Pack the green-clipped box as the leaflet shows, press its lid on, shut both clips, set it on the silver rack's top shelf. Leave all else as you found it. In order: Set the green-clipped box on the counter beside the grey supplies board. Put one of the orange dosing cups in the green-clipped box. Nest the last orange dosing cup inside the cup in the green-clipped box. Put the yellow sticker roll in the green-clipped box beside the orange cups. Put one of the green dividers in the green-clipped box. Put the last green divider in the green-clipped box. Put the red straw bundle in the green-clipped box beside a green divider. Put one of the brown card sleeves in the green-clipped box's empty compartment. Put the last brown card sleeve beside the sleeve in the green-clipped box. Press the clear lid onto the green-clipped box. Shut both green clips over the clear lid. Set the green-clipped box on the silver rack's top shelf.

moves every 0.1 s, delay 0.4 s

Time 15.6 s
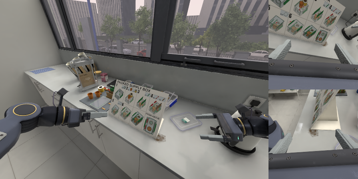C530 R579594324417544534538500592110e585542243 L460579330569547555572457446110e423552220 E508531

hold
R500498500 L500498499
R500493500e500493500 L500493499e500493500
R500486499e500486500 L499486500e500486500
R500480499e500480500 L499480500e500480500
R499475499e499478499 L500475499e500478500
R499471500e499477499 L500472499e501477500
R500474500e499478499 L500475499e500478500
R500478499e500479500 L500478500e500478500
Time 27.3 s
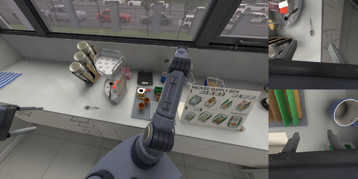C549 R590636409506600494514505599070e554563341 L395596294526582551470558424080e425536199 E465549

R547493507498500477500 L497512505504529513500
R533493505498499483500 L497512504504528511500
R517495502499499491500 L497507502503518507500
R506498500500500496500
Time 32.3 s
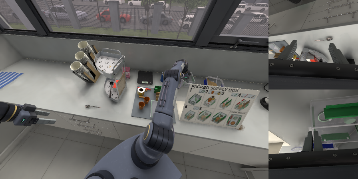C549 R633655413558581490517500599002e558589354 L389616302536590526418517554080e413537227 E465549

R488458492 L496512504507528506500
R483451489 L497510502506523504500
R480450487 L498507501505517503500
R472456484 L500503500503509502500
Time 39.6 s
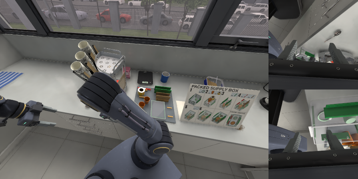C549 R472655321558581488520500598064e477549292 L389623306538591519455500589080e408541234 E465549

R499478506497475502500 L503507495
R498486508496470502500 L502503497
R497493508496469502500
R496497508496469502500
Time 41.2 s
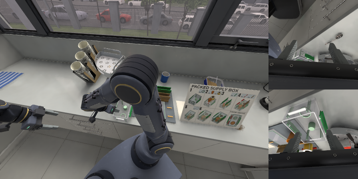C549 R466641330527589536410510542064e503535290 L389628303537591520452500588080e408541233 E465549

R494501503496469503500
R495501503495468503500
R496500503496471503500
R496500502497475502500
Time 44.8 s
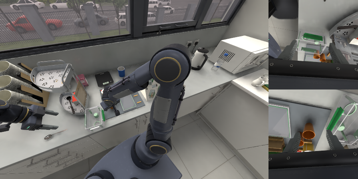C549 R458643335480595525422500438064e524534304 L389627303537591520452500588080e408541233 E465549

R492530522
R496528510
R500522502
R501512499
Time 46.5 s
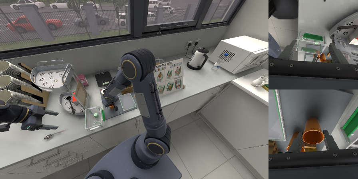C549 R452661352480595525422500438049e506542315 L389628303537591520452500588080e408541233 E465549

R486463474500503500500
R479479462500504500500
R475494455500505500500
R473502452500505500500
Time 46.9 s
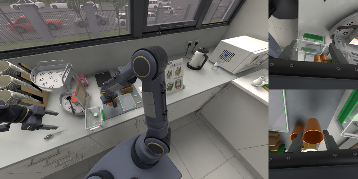C549 R452648352480595525422500438050e514538312 L389627303537591520452500588080e408541233 E465549

R472504452500505500500
R475503456500505500500
R478503461500505500500
R485502472
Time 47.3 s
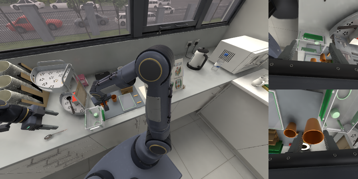C549 R444639338481595526418500442049e514535305 L389627303537591520452500588080e408541233 E465549

R491501481500502500500
R496500491
hold
R501499500
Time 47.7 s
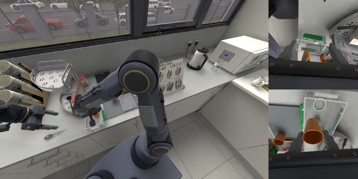C549 R432640319484595528414501449049e502536295 L389628303537591520452500588080e408541233 E465549

hold
hold
hold
R501511499
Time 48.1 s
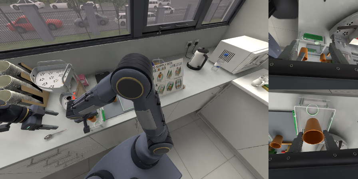C549 R430641315484595528413501450049e501536294 L389628303537591520452500588080e408541233 E465549

R501523499499500501500
R502532500
R502534500
R502532499
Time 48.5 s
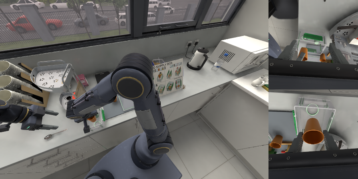C549 R430641315484595528414500450049e501536294 L389628303537591520452500588080e408541233 E465549

R501527499
R501521500
R501516500
R502509500
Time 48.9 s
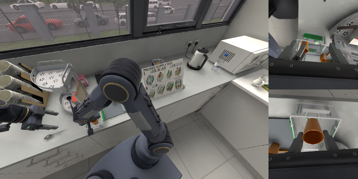C549 R430654315484595527413500450049e493539293 L389628303537591520452500588080e408541233 E465549

hold
R501499499
hold
R501499499501500500513
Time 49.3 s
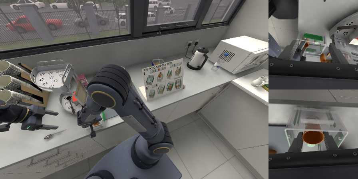C549 R430662315484595527414500450049e486543292 L389628303537591520452500588080e408541233 E465549

hold
hold
hold
hold
hold
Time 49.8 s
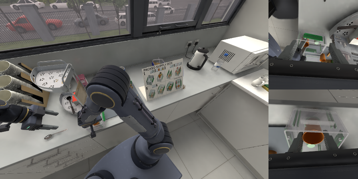C549 R430662315484595528413500450049e485543291 L389628303537591520452500588080e408541233 E465549

R501498500
R501488500
R501474500
R503460502
R506455506
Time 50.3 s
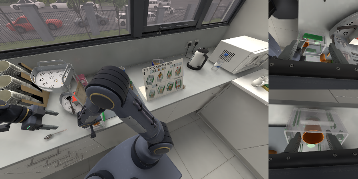C549 R430662315484595528413500450062e485543291 L389628303537591520452500588080e408541233 E465549

R514463520500499500500
R522479536500498500500
R528493546500498500500
R529499547500498500500
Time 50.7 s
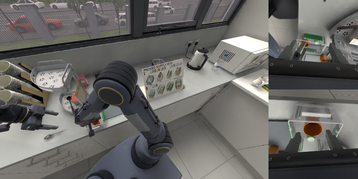C549 R431651316484595528414500450062e497538293 L389628303537591520452500588080e408541233 E465549

R531501547501498500500
R530501546501498501500
R530500547501498500500
R530500547501498500500
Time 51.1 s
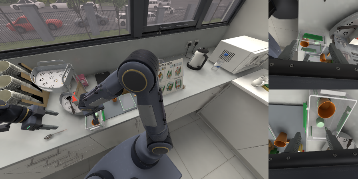C549 R438643328483595528415500448062e506536300 L389628303537591520452500588080e408541233 E465549

R526500541
R521500534501499501500
R515500523
R511500515500499500500
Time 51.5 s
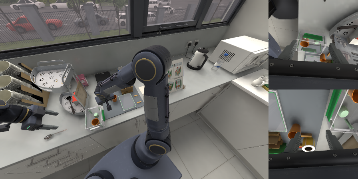C549 R450644348482594528416500445062e515536308 L389627303537591520452500588080e408541233 E465549

R505499506
R502499502
hold
hold
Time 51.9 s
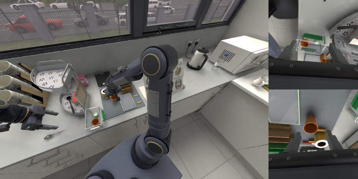C549 R459644362481594528417500444062e520538313 L389627303537591520452500588080e408541233 E465549

hold
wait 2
R500500498
hold
hold
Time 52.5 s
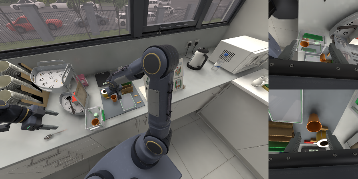C549 R460644364481594528418500443062e521538314 L389627303537591520452500588080e408541233 E465549

hold
R496508507
R491518513
R489529515
R492533512500501499500
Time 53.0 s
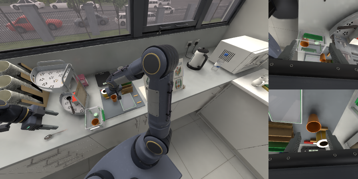C549 R459644364481594528418500443062e521538314 L389627303537591520452500588080e408541233 E465549

R496530506
R499524501501500500500
R501514499
R501505499
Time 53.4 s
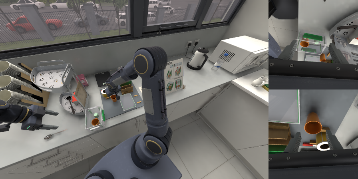C549 R455655369481594527417500444062e511543321 L389628303537591520452500588080e408541233 E465549

hold
hold
hold
hold
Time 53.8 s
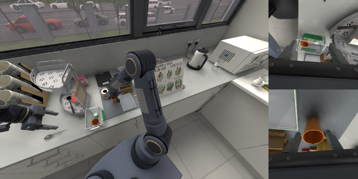C549 R455661370482594528417501444062e506546323 L389627303537591520452500588080e408541233 E465549

R501499499500500500484
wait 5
R501493500
R501483500
R500471499e521491495
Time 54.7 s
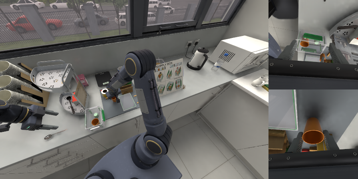C549 R455661370482594528417501444049e506546323 L389627303537591520452500588080e408541233 E465549

R500462498e525489492
R498457494e523488487
R493457484500501500500e517487481
R487468470e507489480
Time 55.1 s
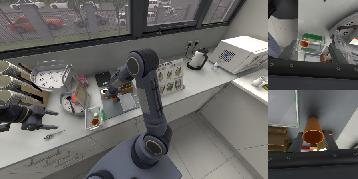C549 R455657370482594528417501444049e508545322 L389628303537591520452500588080e408541233 E465549

R481483458500502500500
R479497453
R478502451500502501500
R479503451499502501500
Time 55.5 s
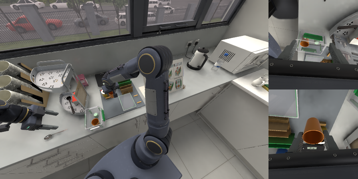C549 R453640365481594528417501444049e517540317 L389627303537591520452500588080e408541233 E465549

R479502450499502500500
R478502451500502500500
R478502450500502500500
R481502455
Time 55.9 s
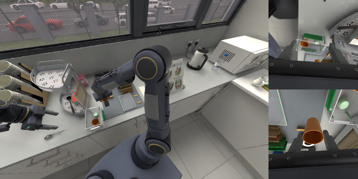C549 R444639346482594529416500446049e515537309 L389627303537591520452500588080e408541233 E465549

R484501462499501500500
R488501471500501501500
R492500480500501501500
R496500489
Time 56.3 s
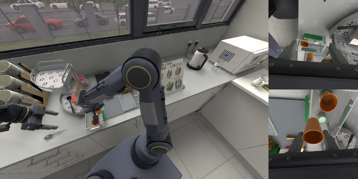C549 R435640327483594529414500449049e507536301 L389627303537591520452500588080e408541233 E465549

hold
R501500499
hold
hold
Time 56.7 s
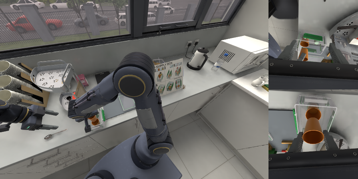C549 R430640316483594529413500450049e501536295 L389627303537591520452500588080e408541233 E465549

hold
hold
R502499500
R502499501
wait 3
R501512498
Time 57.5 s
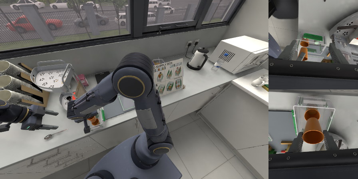C549 R430640315483594529413500450049e501536295 L389627303537591520452500588080e408541233 E465549

R501526498
R501533498
R501531499500499500500
R502526499
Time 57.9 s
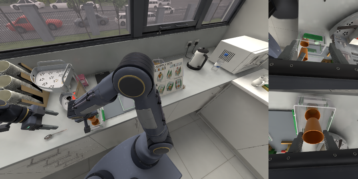C549 R430641316483594529413499450049e502536295 L389627303537591520452500588080e408541233 E465549

R502519500500500500500
R501510499
hold
hold
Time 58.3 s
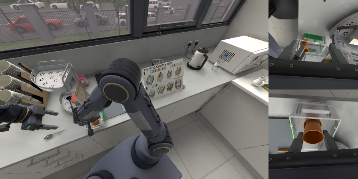C549 R430654315483594529414500449049e493539294 L389627303537591520452500588080e408541233 E465549

hold
R502500500500500500513
hold
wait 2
R501499500
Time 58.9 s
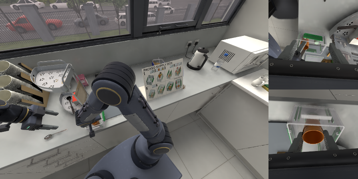C549 R430658315483594529414500450049e489541293 L389628303537591520452500588080e408541233 E465549

hold
R501492500
R501480500
R501468506
R503462517
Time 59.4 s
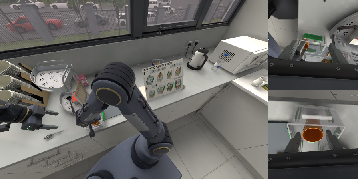C549 R430658315483594529414500450062e489541293 L389627303537591520452500588080e408541233 E465549

R504470532500501501500
R506484547501502501500
R507496556501502500500
R506500558501502500500
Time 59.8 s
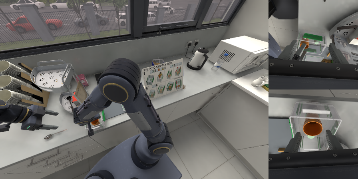C549 R430651316483594529414500450062e495539294 L389627303537591520452500588080e408541233 E465549

R506500557501502501500
R507500557502502501500
R507500558
R506500556501502501500
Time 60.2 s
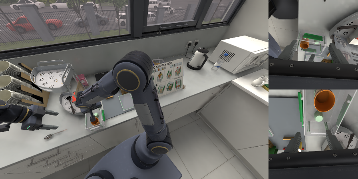C549 R432643333483594530413500451062e501538302 L389627303537591520452500588080e408541233 E465549

R506500553501502501500
R506499544
R504499533501501500500
R503499523
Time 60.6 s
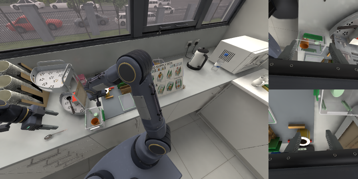C549 R434643357483593532412500453062e501542312 L389627303537591520452500588080e408541233 E465549

R501500512
hold
R501499500
hold
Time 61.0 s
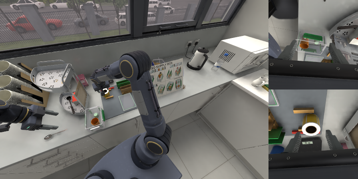C549 R436643377484593533410500456062e501547322 L389627303537591520452500588080e408541232 E465549

hold
R497508507500500501516
R493518514
R492529516
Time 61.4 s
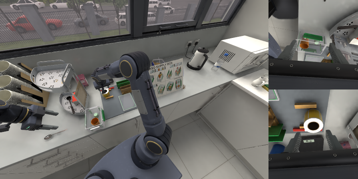C549 R436643379484593533410500456062e501548323 L389627303537591520452500588080e408541233 E465549

R494533513501500500500
R498531507
R500524502
R501513499
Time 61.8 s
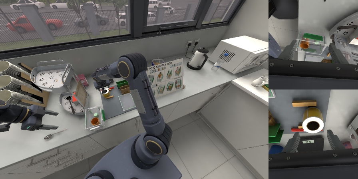C549 R434650384483593533410499456078e497552327 L389627303537591520452500588080e408541233 E465549

R501504499
hold
hold
R501499499500500500485
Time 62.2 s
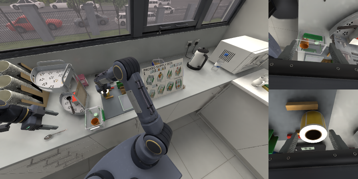C549 R433660386483593534410500456078e493557329 L389627303537591520452500588080e408541232 E465549

hold
hold
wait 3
R501493500
R501482500
